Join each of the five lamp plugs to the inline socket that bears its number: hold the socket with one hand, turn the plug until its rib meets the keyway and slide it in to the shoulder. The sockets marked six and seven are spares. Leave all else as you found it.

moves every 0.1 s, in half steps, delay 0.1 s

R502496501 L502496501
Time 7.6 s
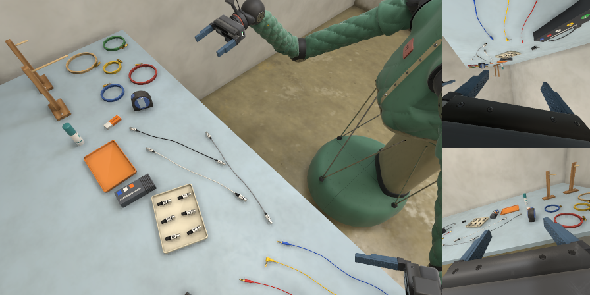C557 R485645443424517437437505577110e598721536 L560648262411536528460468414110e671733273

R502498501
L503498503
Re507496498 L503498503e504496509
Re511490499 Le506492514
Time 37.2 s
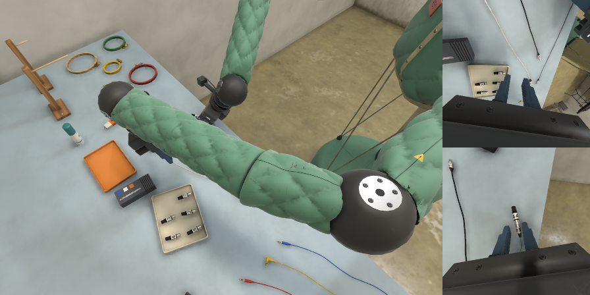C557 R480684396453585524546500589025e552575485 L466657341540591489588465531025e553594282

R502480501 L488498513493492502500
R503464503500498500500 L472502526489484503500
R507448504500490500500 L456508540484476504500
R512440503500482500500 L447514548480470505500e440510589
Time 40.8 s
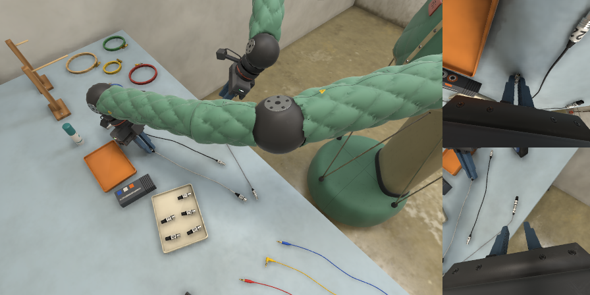C557 R497662397448585503504499600032e558555503 L438685366542588476550500587009e530607330

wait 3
R497494495498498499500 L506480502500496500500
R491490487498496499500 L506464502500492500500
R484488481500494500500 L510456501500480500500
R482488476499492502500 L516464502500470500500
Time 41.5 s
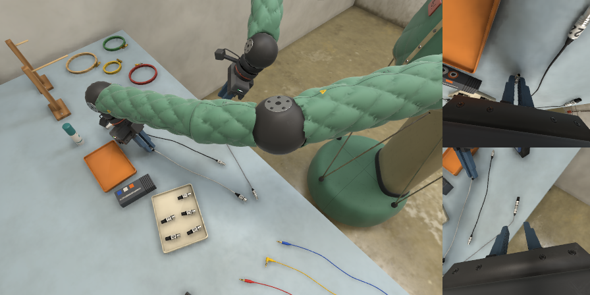C557 R496662396448585501503500600032e558556503 L438682366543588477547500588009e530606329

R480492476499490502500 L524476503498464499500
R480496476500490500500e490522476 L528484504499462498500e500510500
R480500476500490500500e490524476 L530494504501462498500
R480504474500490500500e489530474 L530500504500464500500
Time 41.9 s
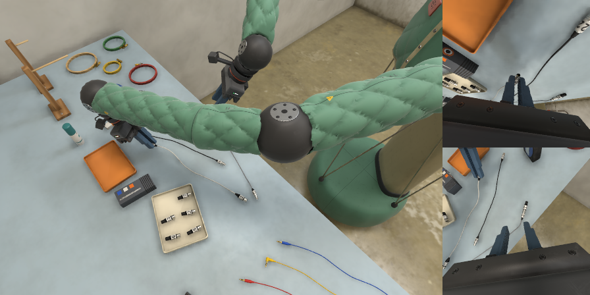C557 R491660391448585498496500600032e557557500 L442677366547587487525501597009e532604323

R480508476500490500500e488534476 L531510502500464500500
R482510476500492500500e489534474 L526514503501464498500
R484510481499492502500 L518516503501468498500
R489508487498494501500 L513518504500476500500
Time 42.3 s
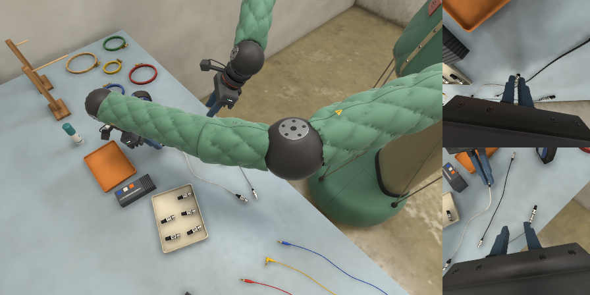C557 R486663386448585495490499599032e556560496 L447679366549587500500501600009e535606314

R492506492 L508516502500484500500
R495502495500498500500 L506512502502490501500
R499500496 L503508503
R500498500 L502506501500498500516
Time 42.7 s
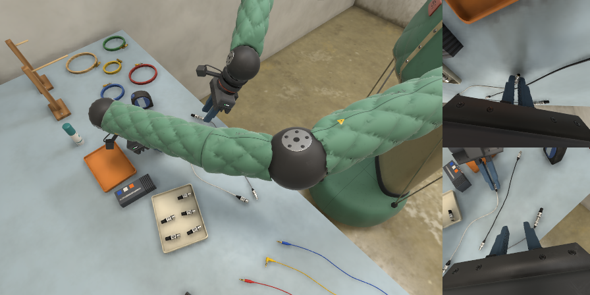C557 R484665383448585493486500599032e555562494 L449683366549587507487500599009e536609312

hold
hold
hold
hold
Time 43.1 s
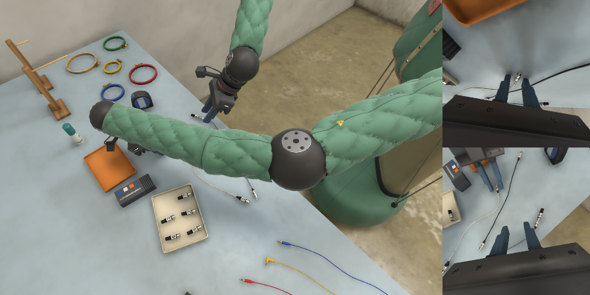C557 R484665383448585493486500599032e555563494 L449684366549587507486500599025e536610312

L504496501
hold
hold
hold
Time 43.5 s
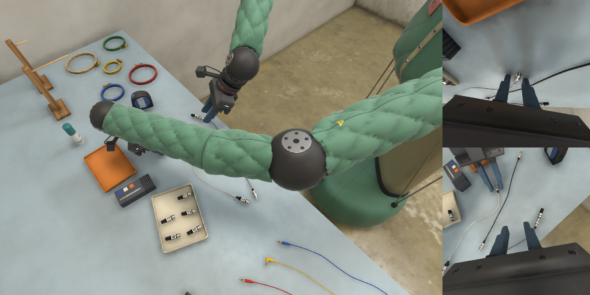C557 R484665383448585493486500599032e555563494 L449684366549587507486500599025e536610312

hold
hold
hold
hold
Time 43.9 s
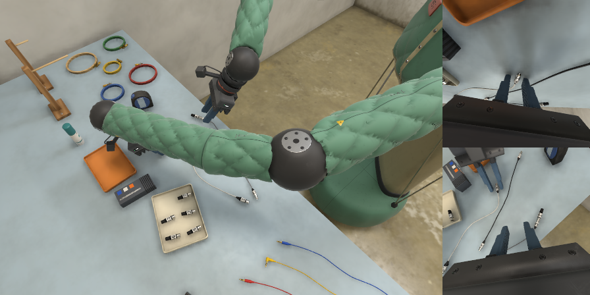C557 R484665383448585493486500599032e555563494 L449684366549587507486500599025e536610312

hold
hold
R493496494 L504472501500498500507
R480496488 L504446493500496500500
R470498481 L504432464501490498500
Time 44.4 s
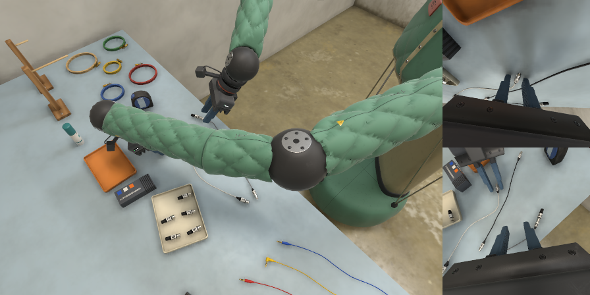C557 R483665383448585493486500599032e555563493 L449683366550587507485500599029e537609311

R463500477 L504438433501484496500
R459504474500498500500 L504456410502482494500e510492480
R459506476 L508478403502486494500e509500482
R460508479 L507490400501488496500e509508484
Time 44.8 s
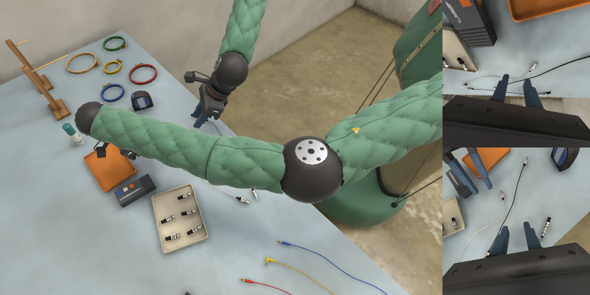C557 R475665378448585493486500599032e553567488 L449672354550585513476500597032e540605303

R460508479e492542454 L505496398501490496500e507512489
R460512479 L506500396501490496500
R463514477 L507502398501490498500
R464518480 L508506396501488498500
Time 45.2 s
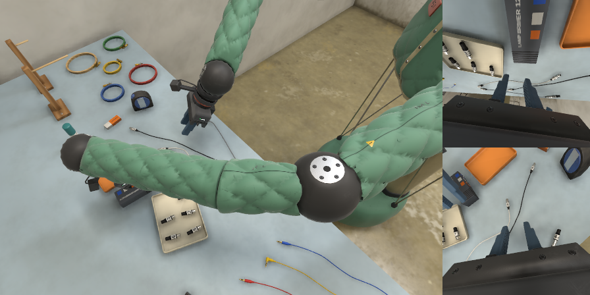C557 R466668373449585493485500599032e552572481 L449671333552584518468500595032e544604295

R465516478 L507506398501488498500
R469516483 L507506413499492496500e489516524
R477512487 L508500427499494498500e484512527
R485508494 L505496454501494498500e482512534
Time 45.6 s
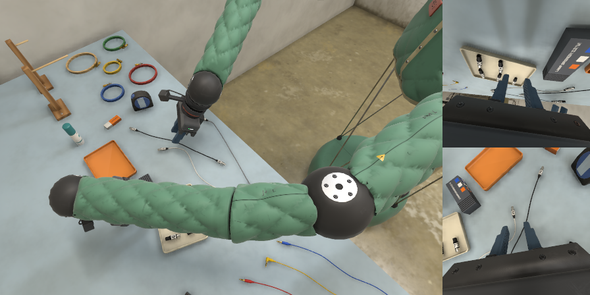C557 R458673369449586493486500599032e552579474 L450674312552582522461500592032e548606290

R489504495 L507496467
L505496483
R498498499 L505496491498500499500
hold
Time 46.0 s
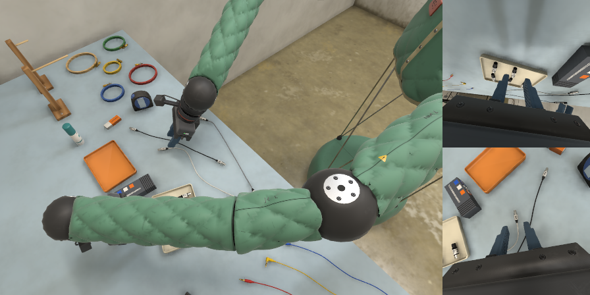C557 R456675367449585493485500599032e551582471 L450674304552582524459500591032e548606289

R502498501 L504496501
hold
hold
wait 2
R503496503
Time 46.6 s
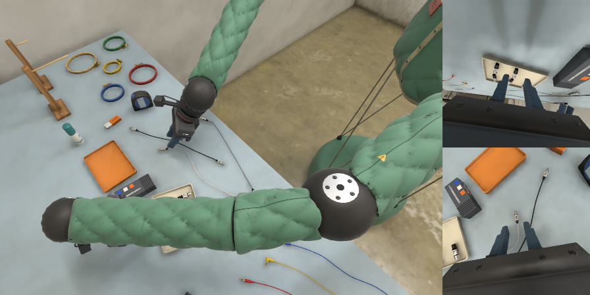C557 R455675367448585493485500599032e551582470 L450674304552582524458500591032e548606289

R503496505
hold
hold
hold
R490504499500502500486 L519502507500498500488
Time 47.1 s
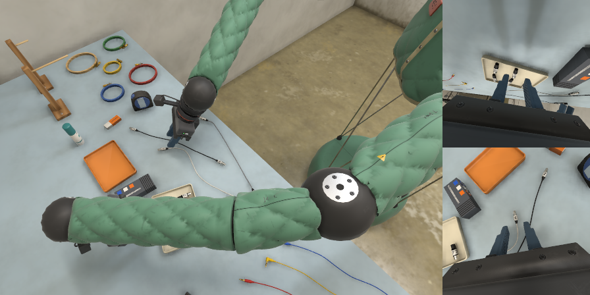C557 R455675368448585493485500599032e551582471 L450674304552582524458500591032e548606289

R474512497 L534508513
R466520497 L543516516
R463522498499502502500 L540518519
R475526499 L529522514
